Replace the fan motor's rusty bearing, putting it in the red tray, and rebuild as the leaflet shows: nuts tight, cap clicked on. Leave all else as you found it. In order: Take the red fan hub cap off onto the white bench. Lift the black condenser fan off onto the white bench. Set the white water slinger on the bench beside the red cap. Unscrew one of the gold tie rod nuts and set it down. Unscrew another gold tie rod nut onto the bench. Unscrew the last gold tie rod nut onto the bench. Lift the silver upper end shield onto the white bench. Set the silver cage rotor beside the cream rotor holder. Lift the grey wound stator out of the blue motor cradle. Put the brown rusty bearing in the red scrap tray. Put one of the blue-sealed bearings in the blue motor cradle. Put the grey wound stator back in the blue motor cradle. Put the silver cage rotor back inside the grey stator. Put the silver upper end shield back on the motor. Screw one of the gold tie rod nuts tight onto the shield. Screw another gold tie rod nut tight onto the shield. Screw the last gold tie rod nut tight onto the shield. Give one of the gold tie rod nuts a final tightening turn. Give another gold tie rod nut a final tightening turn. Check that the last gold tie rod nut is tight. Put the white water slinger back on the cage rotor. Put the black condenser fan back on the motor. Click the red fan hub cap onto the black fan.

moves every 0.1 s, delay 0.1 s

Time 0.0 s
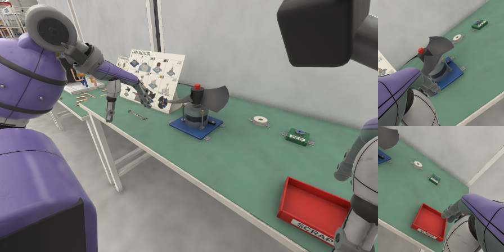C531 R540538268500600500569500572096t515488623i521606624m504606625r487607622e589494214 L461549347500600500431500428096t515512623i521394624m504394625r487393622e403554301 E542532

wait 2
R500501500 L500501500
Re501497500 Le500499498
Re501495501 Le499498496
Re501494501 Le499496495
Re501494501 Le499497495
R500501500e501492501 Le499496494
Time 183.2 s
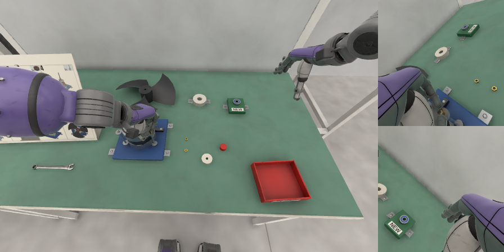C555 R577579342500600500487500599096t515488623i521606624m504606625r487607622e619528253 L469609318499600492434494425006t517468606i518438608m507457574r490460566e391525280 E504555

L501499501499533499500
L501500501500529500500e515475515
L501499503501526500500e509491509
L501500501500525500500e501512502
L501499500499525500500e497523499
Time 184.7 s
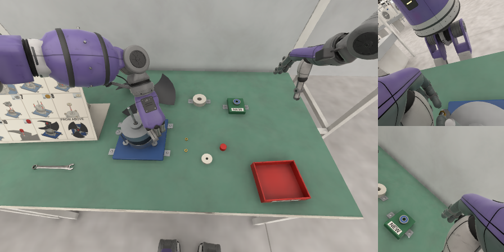C555 R577579342500600500487500599096t515488623i521606624m504606625r487607622e619528253 L471609317494600503473495596006t517468606i518438608m507457574r490460566e418531301 E504555

L498500499501553501500
L498500499501553501500e525492510
L498501499501550501500
L498500500501542501500
L498501500500529501500
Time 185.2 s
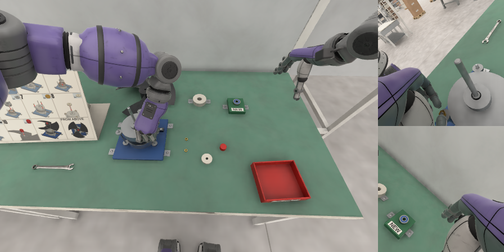C555 R577579342500600500487500599096t515488623i521606624m504606625r487607622e618528253 L470609317500600507565494576006t517468606i518438608m507457574r490460566e429529306 E504555

L500500501500514501500
hold
L500500500
hold
Lt501495500i501505500
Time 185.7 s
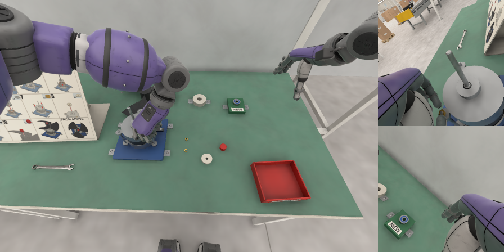C555 R577579342500600500487500599096t515488623i521606624m504606625r487607622e618528253 L470609317500600507574495567006t517468606i518438608m507457574r490460566e430528306 E504555

hold
L500500500500499500500t500496500i500505500
Lt500502500i500505500
Li501505500
Lt500501499i500501499
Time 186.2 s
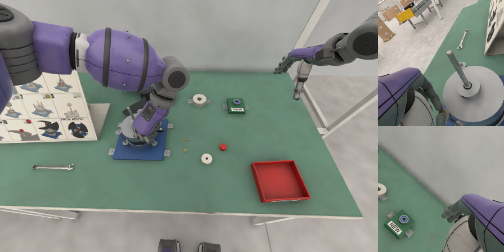C555 R577579342500600500487500599096t515488623i521606624m504606625r487607622e619528253 L470609317500600507574495568001t518467607i519446608m507457574r490460566e430528306 E504555

L500500501500496499500t500496498i500501498m500500498r500500498e500497500
L501500501500489500500i500501498m500500497r500500497
L501500501500478500500i501503499m500500497r500500497
L501501500500465500500t501497499m500500497r500500497
L501500501500457500500m500500497r500500497e485506495
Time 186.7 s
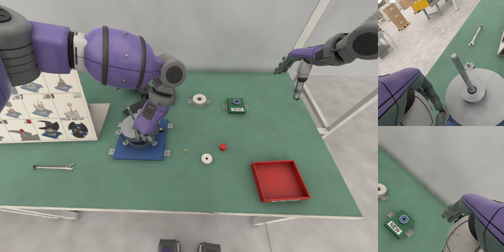C555 R577579342500600500487500599096t515488623i521606624m504606625r487607622e618528253 L470609317498600507550495587000t517465606i519445608m507457571r490459562e428530305 E504555

L501501502500454500500m500500497r500500497
L501501502500453500500m500500497e478504491
L500501502500452499500m500500497r500499498
L500501502500452499500
L499501502500452500500e470500484
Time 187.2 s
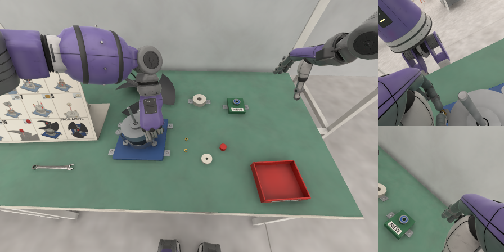C555 R577579342500600500487500599096t515488623i521606624m504606625r487607622e618528253 L471608317493600503460495592000t517465606i519445608m507456566r490459558e416532300 E504555

L499501502500454500500
L499501502500453500500
L498500502500453499500e469497477
L498500501500453499500
L498501501500452500500m500499500r500499500
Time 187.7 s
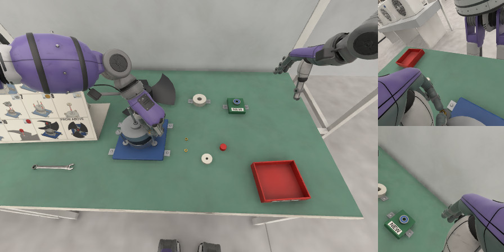C555 R577579342500600500487500599096t515488623i521606624m504606625r487607622e618528253 L471608318493600497408494539000t518465606i519445608m507457566r490459558e401530290 E504555

L498501501500452500500i500504498e475489477
L497501501501455500500
L497501500501460500500
L498501499500464499500e488495486
L498501499500465499500e488509484
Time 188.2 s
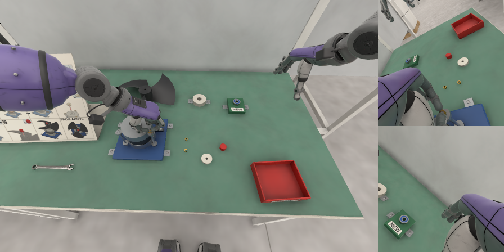C555 R577579342500600500487500599096t515488623i521606624m504606625r487607622e618528253 L470608319496600493407494465000t518465606i519445608m507456566r490458558e392525282 E504555

L498501499500464500500e488520483
L498501498500463500500
L498501498500459500500
L498501498501455500500
L498500498501453500500
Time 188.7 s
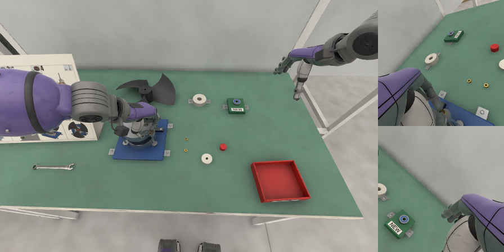C555 R577579342500600500487500599096t515488623i521606624m504606625r487607622e618528253 L469608318503600492460494409000t518465606i519444608m507456566r490458558e389535277 E504555

L499500498501452500500e516517517
L499500498501452500500
L500501498501453500500
L500501498500453501500e532519527
L500501498500453501500
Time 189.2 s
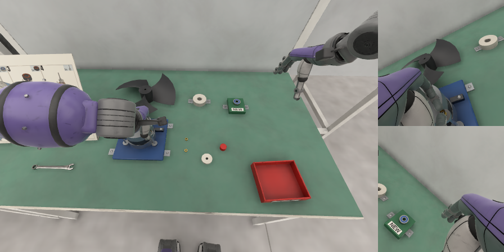C555 R577579342500600500487500599096t515488623i521606624m504606625r487607622e619528253 L469608318508600497535494406000t518465606i519445608m507456566r490458558e400544287 E504555

L501500498500453501500
L501500498500452501500e535518519
L502501498499452501500e534505521
L502500498499455501500e531491522
L502500499500462501500e524487518
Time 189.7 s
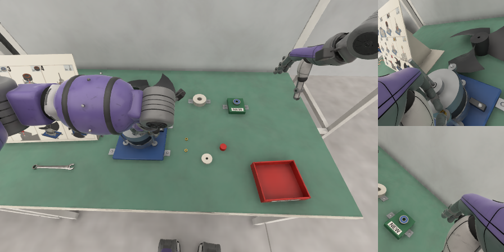C555 R577579342500600500487500599096t515488623i521606624m504606625r487607622e618528253 L469608317508600503593494464000t518466606i519445608m507456566r490458558e417549297 E504555

L501501500500471501500e516491511
L500501501499483500500
hold
hold
L500500501
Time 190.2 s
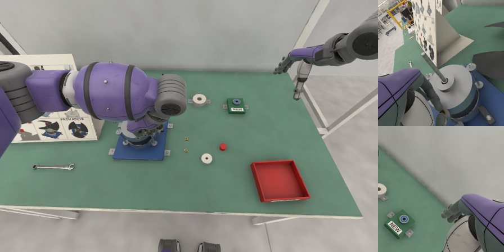C555 R577579342500600500487500599096t515488623i521606624m504606625r487607622e618528253 L469608317506600504599494490000t517466606i519445608m507456566r490458558e421546300 E504555

L500498501
L500497501
L500497501
hold
Lt501498499i500502498
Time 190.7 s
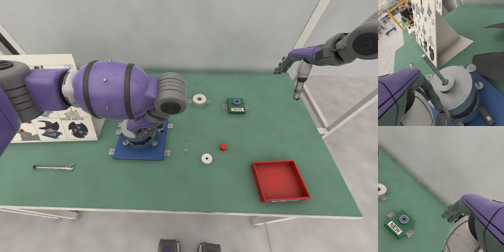C555 R577579342500600500487500599096t515488623i521606624m504606625r487607622e618528253 L469607317506600504599494490000t517466606i519445608m507456566r490458558e421546300 E504555

Lm500500501r500501501
Lm500500502
Li500502499r500501501
L500500500500501500500
L500498500500503500500e499493502
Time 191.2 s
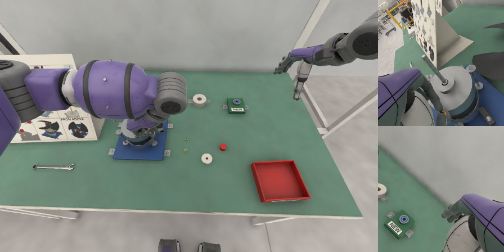C555 R577579342500600500487500599096t515488623i521606624m504606625r487607622e618528253 L469607317506600504599494490000t518466606i519445607m507456567r490459559e421546300 E504555

L500496500500505500500e498489503
L500495500500507500500e498490502
L499496500500507500500e497494500
L500495501501506500500
L500493500500506500500
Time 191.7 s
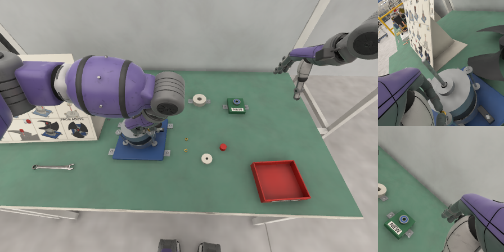C555 R577579342500600500487500599096t515488623i521606624m504606625r487607622e619528253 L469605317506600504597495478000t518466606i519445607m507456567r490459560e420542300 E504555

L502488499500507500500
L504484498500510500500
L510489495500520500500
L515496492500530500500
L518500490500536500500e500490502
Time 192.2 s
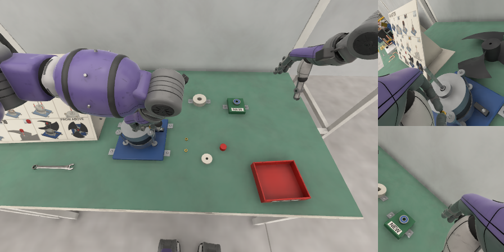C555 R577579342500600500487500599096t515488623i521606624m504606625r487607622e618528253 L474600315507600502583495445000t518466606i519445607m507456567r490459560e419538301 E504555

L520500489500539500500e498488501
L520500489500539500500e496489499
L520499490500539500500e493490498
L520500490500540500500t500497499i500503499e491490497
L520500490500540500500t500496499m500500499e490490496
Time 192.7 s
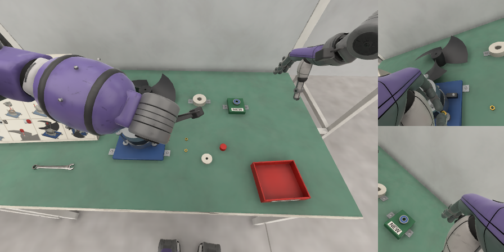C555 R577580342500600500487500599096t515488623i521606624m504606625r487607622e618528253 L483600309506600497533495406000t518466606i519445607m507456567r490459560e417532301 E504555

L521500490500539499500r500499499e489490495
L521500490499540499500t500496498i501504498m500500499e488490495
L521502489499541499500m500500499e489491494
L519505489500538499500e491493495
L517517491500534499500
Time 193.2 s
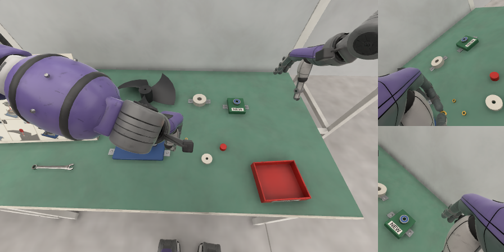C555 R577579342500600500487500599096t515488623i521606624m504606625r487607622e619528253 L494601303503600493463495407000t518465607i519445608m507456566r490458559e412528299 E504555

L513533492500528500500
L508545495499517500500
L504551498499507499500e507532500
L501549500e507531498
L500540500500500499500e505527497
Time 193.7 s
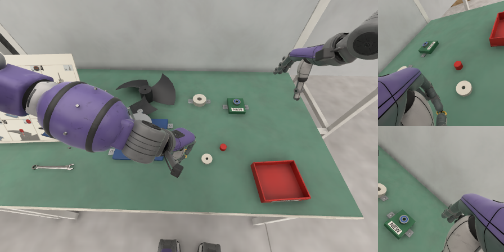C555 R577579342500600500487500599096t515488623i521606624m504606625r487607622e618528253 L497622301500600492438494421000t518466607i519445608m507456566r490458559e415539298 E504555

L500527500e504519497
L499519500
L500511501t500497498i500503499
L500508500m500500501r500500501
L500504500r500501501
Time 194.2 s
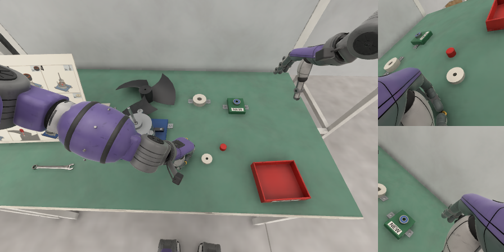C555 R577579342500600500487500599096t515488623i521606624m504606625r487607622e619528253 L497632301501600492438495421000t518465607i519445608m507456566r490458559e416546297 E504555

Lm500500502
hold
hold
Lt500498499i500501499
Lt500500501i500501500m500500499
Lt500501500i500499500
